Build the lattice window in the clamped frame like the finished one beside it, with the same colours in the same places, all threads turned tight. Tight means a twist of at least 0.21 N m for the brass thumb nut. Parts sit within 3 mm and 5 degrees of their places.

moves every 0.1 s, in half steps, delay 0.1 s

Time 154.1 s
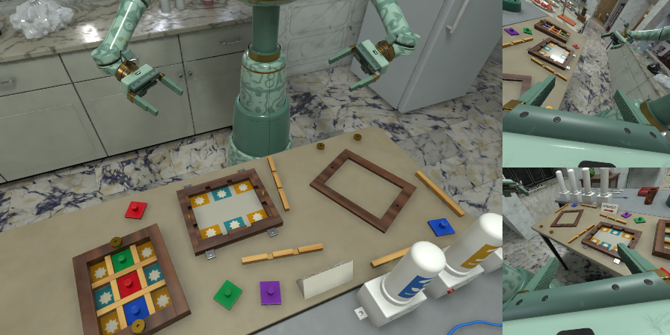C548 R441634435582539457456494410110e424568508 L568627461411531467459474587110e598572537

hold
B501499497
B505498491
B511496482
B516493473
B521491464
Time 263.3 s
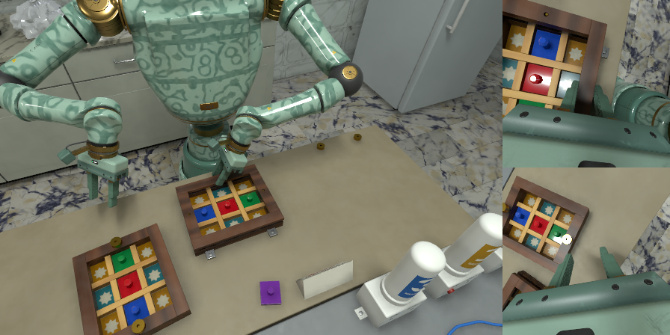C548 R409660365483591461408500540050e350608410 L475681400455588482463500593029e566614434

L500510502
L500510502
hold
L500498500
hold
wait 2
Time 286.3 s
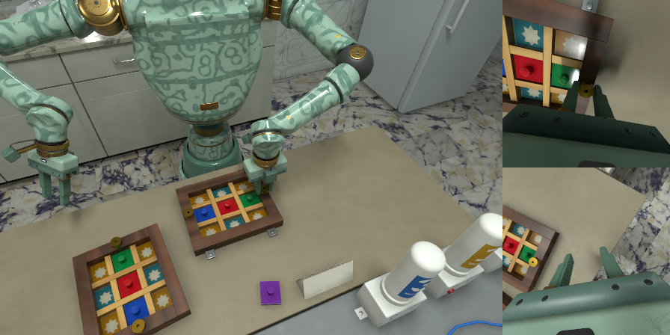C548 R379660367483591461408500540050e332591429 L511680389500600501593500537026e566599428

L500498502
hold
hold
hold
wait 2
R518506502502496498492
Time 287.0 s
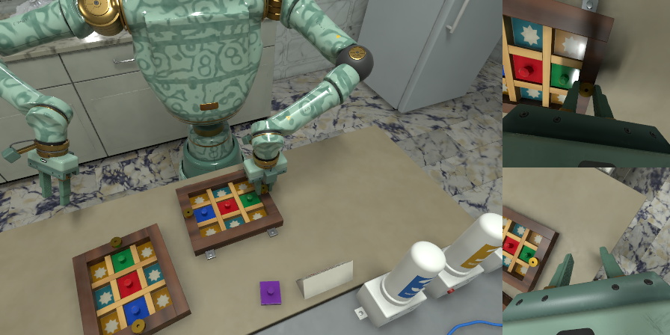C548 R379660366483591461408500540050e332591429 L511680389500600501593500537025e566599428

R538514502506490499500
R558520502508484497500
R578524502511478495500 L500498502
R592528501513474495500
R602528502517472496500
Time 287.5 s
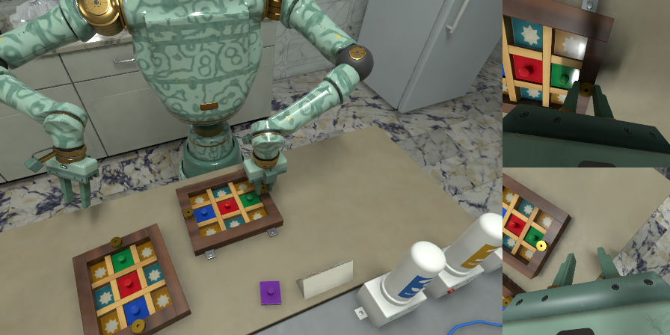C548 R393665367491594466404501527042e337598423 L511680389500600501593500537025e566599428

R608524503516470498500
R608520505516470498500
R610514505516470498500
R608510505516470498500
R608506505518470500500
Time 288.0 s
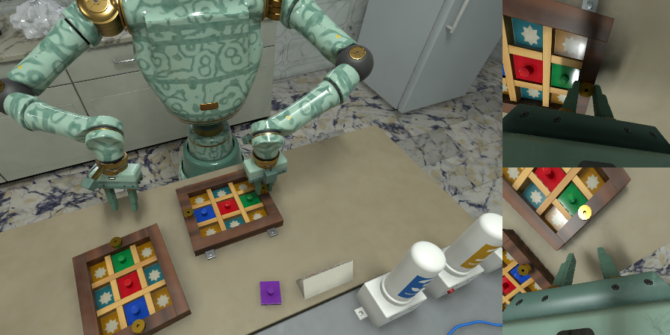C548 R422671368501598480400501499042e353612409 L511680389500600501593500537025e566599428

R608502505518470502500
R604500505516470502500
R598500506516472502500
R584500504514476503500
R568500503510480503500
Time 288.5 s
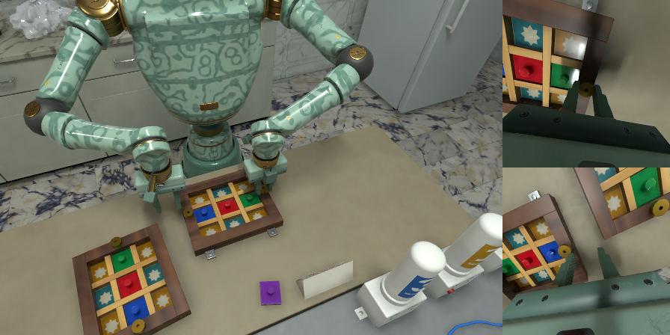C548 R450672369502600497404501472042e378617395 L511680389500600501593500537025e566599428

R548502503506486501500
R530502503504492500500
R512502503
hold
hold
